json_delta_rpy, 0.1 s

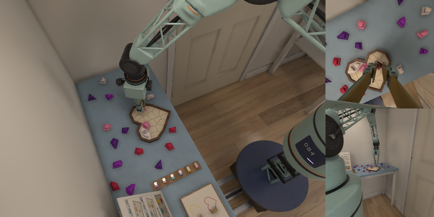R 723 -536 75, 0 -1 -100, -55 -83 1, 19. Base. Camera 860 -7 986, -22 -45 -87, -90 43 1

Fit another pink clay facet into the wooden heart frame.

{"arm": {"position": {"x": 4.1, "y": 9.3, "z": -2.7}, "rotation": {"roll": 0.3, "pitch": -0.2, "yaw": -3.6}, "grip": 0.08}}
